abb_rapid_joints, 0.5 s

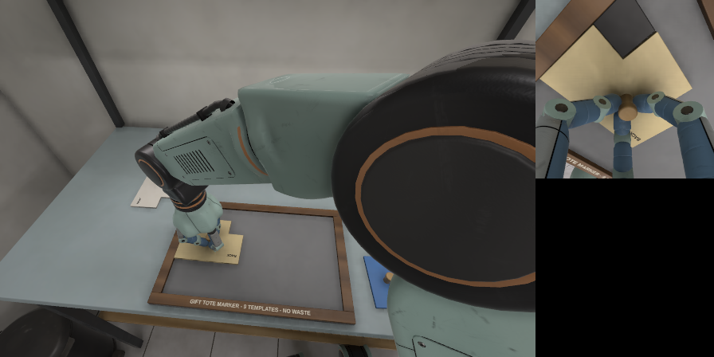R joints -39 15 100 -12 59 130, 373 278 28, -1 -6 -100, 10 -99 6, 9, tips 0 -12 143, 11 11 145, -10 2 143. Torso joints 83. Base. Camera 81 196 528, 67 -12 -73, -17 -99 0
MoveAbsJ [-39.3,15.0,99.8,-12.4,58.6,130.2], vmax, fine, tool0;
g_MoveTo 9.3;
Set_thumb [0.0,-12.1,143.3];
Set_index [11.4,10.9,144.9];
Set_middle [-9.6,2.4,142.9];
Set_torso [82.5];
Set_base [0.0,0.0,0.0];

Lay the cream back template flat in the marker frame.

g_MoveTo 18.5;
Set_thumb [0.0,-17.6,144.4];
Set_index [15.8,12.8,145.6];
Set_middle [-14.8,7.2,143.8];
Set_base [0.1,0.1,0.0];
